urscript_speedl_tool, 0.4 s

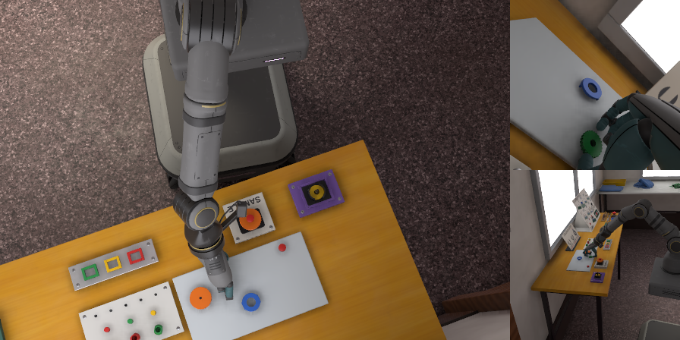R -43 1265 111, 3 100 1, 23 1 -97, 20, tips 13 17 91, 14 63 91, 5 37 63. Camera 1269, 1 97 25, 100 -1 0

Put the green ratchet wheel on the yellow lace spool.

speedl(in_tool([0.000, 0.000, 0.000, 0.00, 0.00, 0.00]), a=5)
rq_move(212)
set_thumb([0.002, 0.012, 0.000])
set_index([0.000, -0.014, -0.001])
set_middle([0.000, 0.000, 0.000])
